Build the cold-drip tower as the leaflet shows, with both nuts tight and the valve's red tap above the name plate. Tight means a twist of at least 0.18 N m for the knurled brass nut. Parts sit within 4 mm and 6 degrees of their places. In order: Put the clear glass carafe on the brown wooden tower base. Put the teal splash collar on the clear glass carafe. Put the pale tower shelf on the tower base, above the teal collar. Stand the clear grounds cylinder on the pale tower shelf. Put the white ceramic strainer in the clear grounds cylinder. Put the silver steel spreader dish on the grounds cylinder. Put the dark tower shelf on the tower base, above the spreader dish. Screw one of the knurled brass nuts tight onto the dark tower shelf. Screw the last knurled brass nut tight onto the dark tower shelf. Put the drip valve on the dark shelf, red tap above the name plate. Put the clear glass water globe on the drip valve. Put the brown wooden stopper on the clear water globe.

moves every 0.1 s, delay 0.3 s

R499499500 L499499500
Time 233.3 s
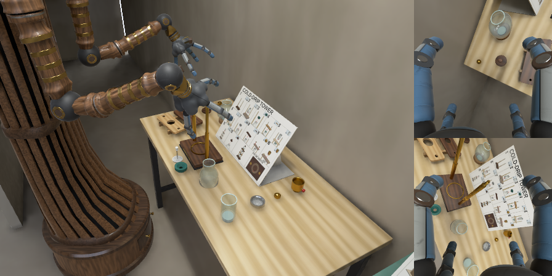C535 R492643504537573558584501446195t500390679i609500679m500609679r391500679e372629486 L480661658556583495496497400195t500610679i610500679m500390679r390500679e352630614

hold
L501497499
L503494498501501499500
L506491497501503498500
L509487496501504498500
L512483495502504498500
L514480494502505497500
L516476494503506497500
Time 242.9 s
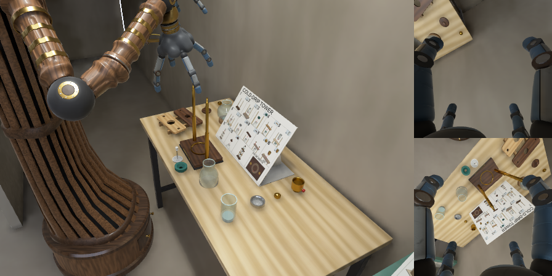C535 R473613513518597518586476545195t500390679i609500679m500609679r391500679e409588421 L475592677544587524434514574195t500610679i610500679m500390679r390500679e361560717

R482509484494497504500e500485488
R484507485494498504500e501487490
R487506488495498503500e501489493
R490505490497498502500e500491494
R492503493498499502500e501494496
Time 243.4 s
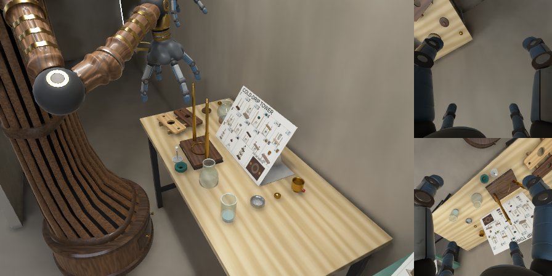C535 R462620504510599505584489553195t500390679i609500679m500609679r391500679e407578412 L475592677544587524434514574195t500610679i610500679m500390679r390500679e361560717

R494501495
R497500497499500501500
hold
hold
hold
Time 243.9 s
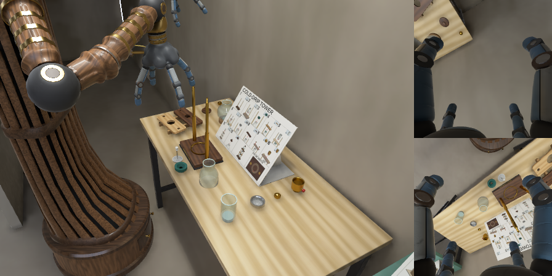C535 R458622500507600501583494555195t500390679i609500679m500609679r391500679e407574409 L475592677544587524434514574195t500610679i610500679m500390679r390500679e361560717

hold
hold
R498499499
hold
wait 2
B501495505
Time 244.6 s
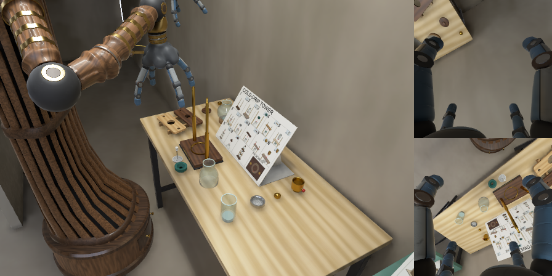C535 R458622500506600500583495555195t500390679i609500679m500609679r391500679e407574409 L475592677544587524434514574195t500610679i610500679m500390679r390500679e361560717

B505485515
B509472527
B513460537
B516451545
L500498495 B519445552
B520442555
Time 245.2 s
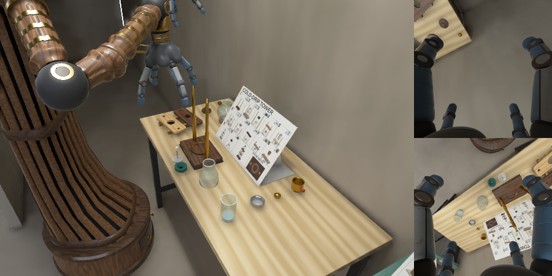C535 R461621500507600500580495559195t500390679i609500679m500609679r391500679e415574406 L471592678543587525431514571195t500610679i610500679m500390679r390500679e356560712

B520442556
R498499502 B519445554
B518450549
B515458541
B511468532
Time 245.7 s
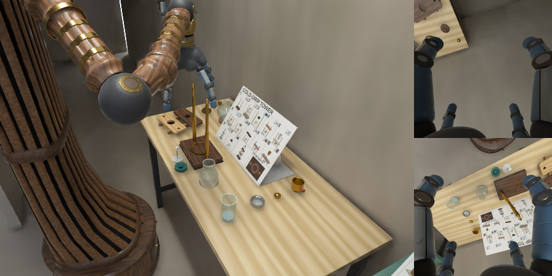C535 R482622494506600502568494574195t500390679i609500679m500609679r391500679e454574395 L457592671537586534418513556195t500610679i610500679m500390679r390500679e337560683

B506479520
B502491509
hold
hold
hold
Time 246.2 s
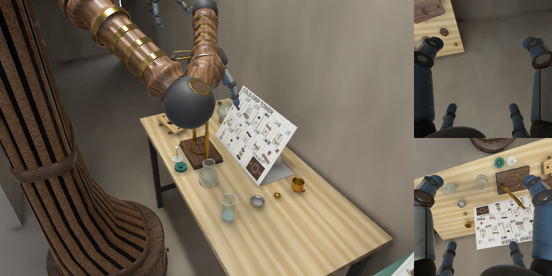C535 R497622495505600503556495582195t500390679i609500679m500609679r391500679e483574392 L447592666532586539411513544195t500610679i610500679m500390679r390500679e326560661

hold
hold
hold
hold
hold
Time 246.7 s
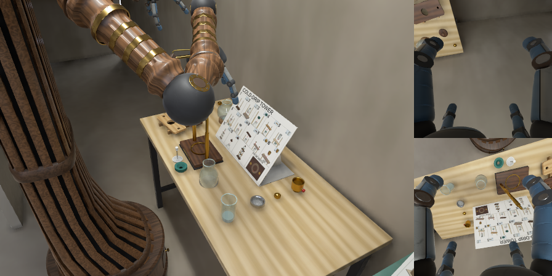C535 R496622496506600502556495583195t500390679i609500679m500609679r391500679e484574393 L445592667532587538411514544195t500610679i610500679m500390679r390500679e325560661

hold
hold
R500502499 L500502499
R500507499e501507501 L500506498e503507501
R499513498e501514501 L499511498e502513501
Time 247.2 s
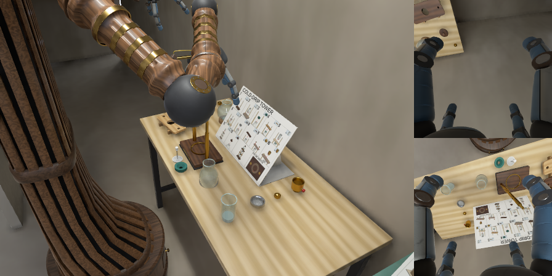C535 R496622496506600503556495583195t500390679i609500679m500609679r391500679e484574392 L446592666532587539411513544195t500610679i610500679m500390679r390500679e326560661

R499517498e501519501 L499516499e502518501
R499520499e500520501 L499520499e502521500
R499525499e499522500 L499525499e501523499
R499524499e499522500 L499524499e501523500
R499520499e501521501 L499520498e502521501
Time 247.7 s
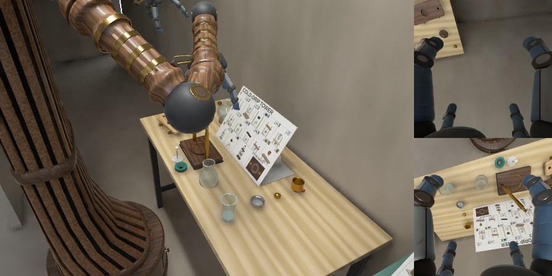C535 R496627496506600503556495583195t500390679i609500679m500609679r391500679e484579392 L446597666532587539411513544195t500610679i610500679m500390679r390500679e326565661

R499520499e501521501 L499520498e502521501
R500521499e500521501 L499521499e502522500
R500520499e500520501 L499519499e502520501
R499518499e501519501 L499517499e503518501
R499517499e501518501 L499517498e503519501
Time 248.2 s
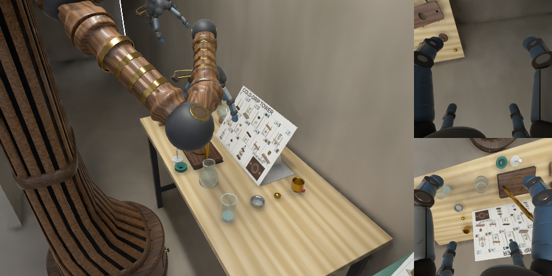C535 R496640496506600503556495583195t500390679i609500679m500609679r391500679e483591392 L446610666532586539411514544195t500610679i610500679m500390679r390500679e325578660

R499517499e501518501 L499517498e503519501
R499519498e501519500 L499518499e502519501
R499521498e501521500 L500520499e502520501
R500521499e501521501 L500520499e502521501
R500520499e501521501 L499519499e502521501
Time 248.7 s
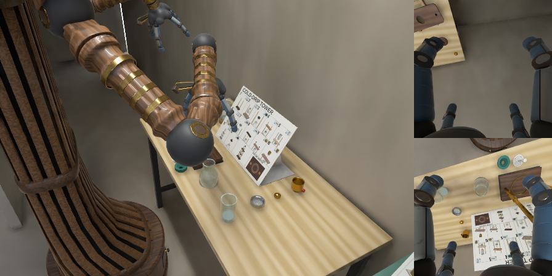C535 R496651496506600503556495583195t500390679i609500679m500609679r391500679e483602392 L446621666532587539411513544195t500610679i610500679m500390679r390500679e325589660

R499520499e501521501 L499520499e502521501
R499521499e501521501 L499521499e502521501
R499520499e501521501 L499519499e502521501
R499520499e500521501 L499520499e502521501
R499520499e500521501 L499519498e502521501
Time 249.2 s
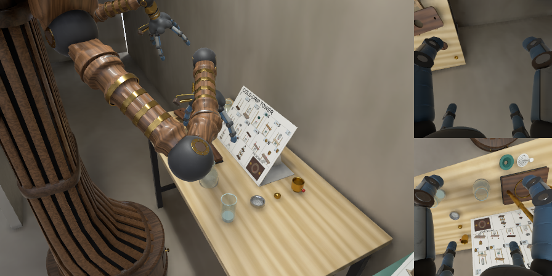C535 R497662496506600503556495583195t500390679i609500679m500609679r391500679e483614392 L446633666532587538411514544195t500610679i610500679m500390679r390500679e325600661

R500518499e501520501 L499517499e503520501
R500514499e503518502 L500514499e503517503
R499509499e503512501 L500509499e503511503
R499504499e501506501 Le503505501
Re500501501
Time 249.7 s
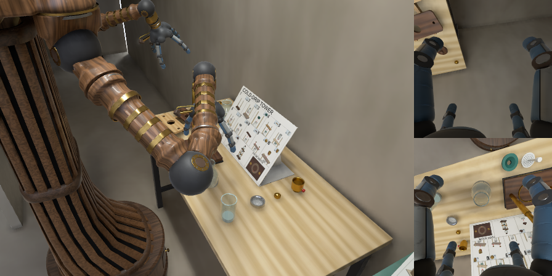C535 R497674496506600503556495583195t500390679i609500679m500609679r391500679e483625392 L446644666532587539411513544195t500610679i610500679m500390679r390500679e325612661

hold
hold
hold
Ri502500499r498500499
Ri510500496r490500496
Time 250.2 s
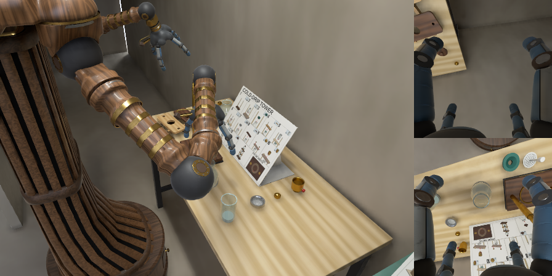C535 R496676496506600503556495583195t500390679i609500679m500609679r391500679e484628393 L446646666532587539411514544195t500610679i610500679m500390679r390500679e326614661

Ri521500490r479500490
Ri526500487r474500487
Ri522500487r478500487
Ri516500489r484500489
Ri510500492r490500492
Ri508500492r492500493
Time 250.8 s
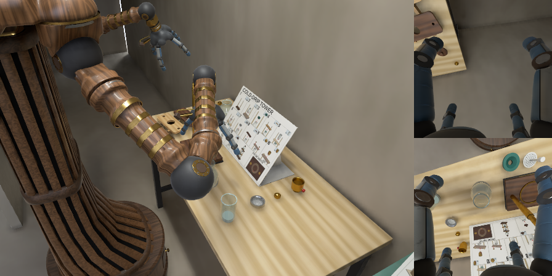C535 R496676496506600503556495583195t500390679i633500668m500609679r367500668e484628393 L446646666532587539411514544195t500610679i610500679m500390679r390500679e326615661

Ri505500496r495500496
R499500499500500499500t500504500m500496500r498500498 Lt500495500i495500500m500505500r505500500
R499502499498500496500t500510500i501500499m500490500e508492502 Lt500490500i490500500m500510500r510500500
R498504499496500493500t500512500m500488500e516482506 Lt500488500i488500500m500512500r512500500
R498507500493501491500t500510500m500489500e525474514 Lt500491500i489500500m500511500r511500500
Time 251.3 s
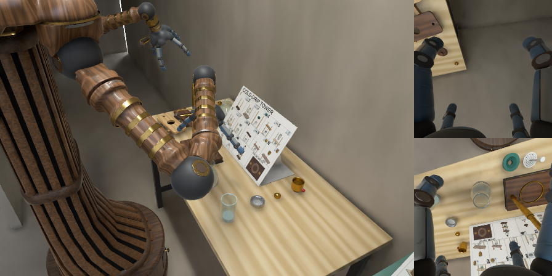C535 R496676496506600503556494583195t500390679i646500658m500609679r354500658e484628393 L446646666532587539411514544195t500610679i610500679m500390679r390500679e326615661

R497509501490501489500t500507500m500489500e532471524 L499500499t500493500i489500500m500511500r511500500
R497510501489500488500t500505500m500489500e534471533 Lt500495500i489500500m500511500r511500500
R498510501489500487500t500505500m500489500e533473538 Lt500495500i491500500m500509500r509500500
R498509501489501488500t500506500m500489500e530475543 Lt500494500i496500500m500504500r504500500
R498510500490501489500t500507500m500489500e526477544 Lt500492500i497500500m500503500r503500500
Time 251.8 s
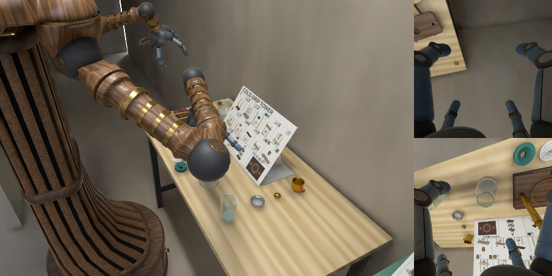C535 R496680496522597490556496583167t500406679i646500657m500592679r357500660e494618398 L446646666532587539411513544167t500595679i592500679m500408679r408500679e326615661

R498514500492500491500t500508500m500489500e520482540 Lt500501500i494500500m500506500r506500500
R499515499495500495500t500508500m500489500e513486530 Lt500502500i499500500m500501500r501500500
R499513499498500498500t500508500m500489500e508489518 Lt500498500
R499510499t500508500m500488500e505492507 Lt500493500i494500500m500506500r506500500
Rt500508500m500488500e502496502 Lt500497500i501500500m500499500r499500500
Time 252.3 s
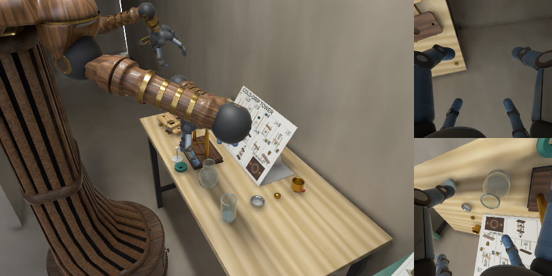C535 R496686496541587473556500583141t500416679i646500657m500576679r357500660e509606420 L446647667532587538411513544152t500588679i583500679m500416679r416500679e326615661

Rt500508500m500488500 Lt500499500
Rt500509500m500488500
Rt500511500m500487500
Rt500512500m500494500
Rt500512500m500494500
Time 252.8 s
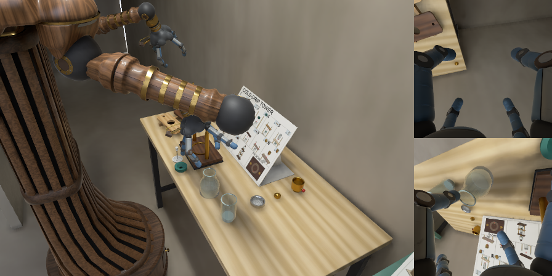C535 R496690496542586472557500582111t500428679i646500657m500559679r357500660e511602425 L446646666532587539411514544149t500585679i584500679m500416679r416500679e326615661

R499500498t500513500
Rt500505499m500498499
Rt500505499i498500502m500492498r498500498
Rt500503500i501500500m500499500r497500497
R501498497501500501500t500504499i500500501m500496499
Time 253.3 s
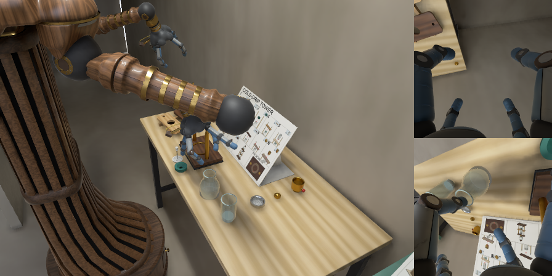C535 R496690496541586472557500583082t500446679i646500657m500549679r357500660e511602425 L446646666532587538411514544150t500585679i585500679m500415679r415500679e326615661

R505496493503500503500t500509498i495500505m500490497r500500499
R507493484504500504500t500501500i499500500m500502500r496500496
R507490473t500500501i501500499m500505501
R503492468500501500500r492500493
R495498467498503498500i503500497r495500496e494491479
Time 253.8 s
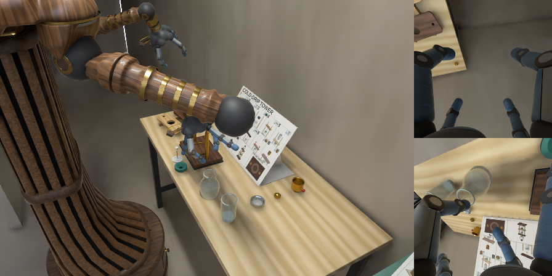C535 R498689494539588474557499582067t500454677i643500660m500541677r360500662e511601421 L446647667532587538411514544150t500585679i585500679m500415679r415500679e326615661

R492504474497502498500i504500496r495500496
R495509487498501499500
R498509496
hold
hold
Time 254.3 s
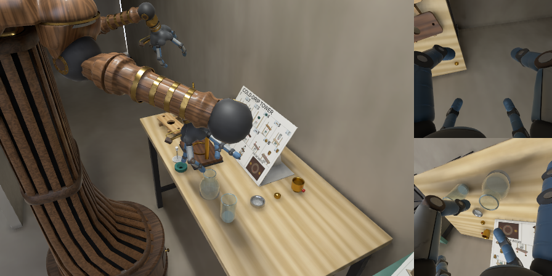C535 R497688479539588472558500581076t500452679i642500661m500548678r354500658e507595407 L446646666532587539411514544150t500585679i585500679m500415679r415500679e326615661

hold
R499504499
R500509499
R500516499
R500521499
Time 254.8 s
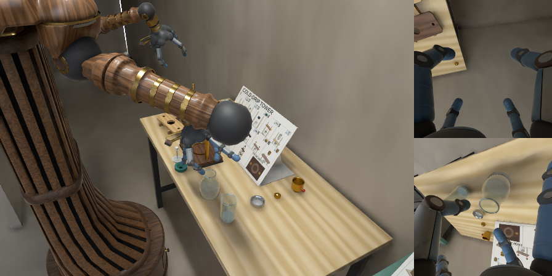C535 R497690479539588471559500581076t500452679i642500661m500548678r355500659e506597407 L446646666532587539411514544150t500585679i585500679m500415679r415500679e326615661

R500522499
R499519499
R499514499
R499509499e500503503
R499505499e501500503
